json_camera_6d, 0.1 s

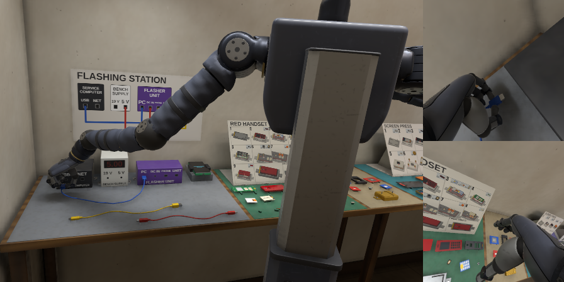R 479 -69 1231, -9 96 27, 18 -25 95, 96, tips 15 -12 123, 21 106 124, 4 106 125, -13 107 122, -28 104 102. L -544 177 1091, -8 96 28, 97 1 25, 5, tips 18 -32 107, 18 -60 108, 7 -45 63, -10 -43 56, -22 -41 51. Base. Camera 1341, 8 -96 -27
{"right": {"position": [0.479, -0.069, 1.231], "rotation": [-0.979, -0.130, 0.156, 0.184, -0.248, 0.951], "gripper": 0.096, "thumb": [0.015, -0.012, 0.123], "index": [0.021, 0.106, 0.124], "middle": [0.004, 0.106, 0.125], "ring": [-0.013, 0.107, 0.122], "little": [-0.028, 0.104, 0.102]}, "left": {"position": [-0.544, 0.177, 1.091], "rotation": [-0.241, -0.293, 0.925, 0.967, 0.009, 0.254], "gripper": 0.005, "thumb": [0.018, -0.032, 0.107], "index": [0.018, -0.060, 0.108], "middle": [0.007, -0.045, 0.063], "ring": [-0.010, -0.043, 0.056], "little": [-0.022, -0.041, 0.051]}, "base": [0.000, 0.000, 0.000]}

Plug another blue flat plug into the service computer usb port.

{"right": {"position": [0.479, -0.069, 1.232], "rotation": [-0.979, -0.130, 0.156, 0.184, -0.248, 0.951], "gripper": 0.096, "thumb": [0.015, -0.012, 0.123], "index": [0.021, 0.106, 0.124], "middle": [0.004, 0.106, 0.125], "ring": [-0.013, 0.107, 0.122], "little": [-0.028, 0.104, 0.102]}, "left": {"position": [-0.551, 0.171, 1.109], "rotation": [-0.220, -0.284, 0.933, 0.972, 0.017, 0.235], "gripper": 0.000, "thumb": [0.018, -0.045, 0.100], "index": [0.021, -0.046, 0.099], "middle": [0.007, -0.045, 0.063], "ring": [-0.010, -0.043, 0.057], "little": [-0.021, -0.042, 0.052]}, "base": [0.000, 0.000, 0.000]}
